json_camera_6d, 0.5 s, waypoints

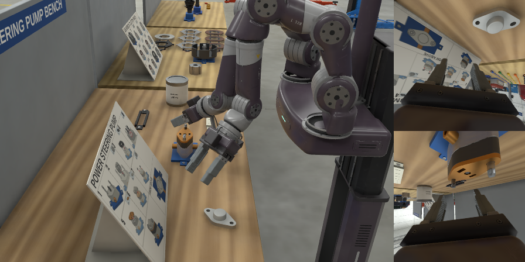R -49 -45 1395, -58 22 78, -66 43 -62, 66. L 5 113 1079, -58 81 -5, 61 40 -68, 57. Base. Camera 729, 2 -89 -46
{"right": {"position": [-0.049, -0.045, 1.395], "rotation": [0.475, 0.874, 0.105, -0.659, 0.432, -0.616], "gripper": 0.066}, "left": {"position": [0.005, 0.113, 1.079], "rotation": [0.534, 0.431, 0.727, 0.612, 0.396, -0.684], "gripper": 0.057}, "base": [0.000, 0.000, 0.000]}

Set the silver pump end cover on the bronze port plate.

{"right": {"position": [-0.055, -0.070, 1.410], "rotation": [0.624, 0.629, 0.464, -0.133, 0.671, -0.730], "gripper": 0.066}, "left": {"position": [0.082, 0.143, 1.104], "rotation": [0.253, 0.407, 0.878, 0.909, 0.209, -0.359], "gripper": 0.057}, "base": [0.000, 0.000, 0.000]}
